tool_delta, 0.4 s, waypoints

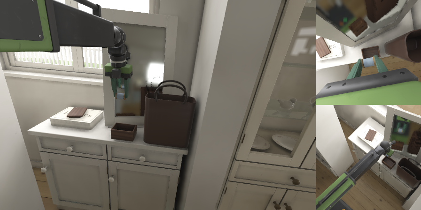R -161 226 684, 1 98 20, 100 0 -7, 43. Camera 471, 3 36 93, 100 -8 0

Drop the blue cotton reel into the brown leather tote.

R502500490500500500490
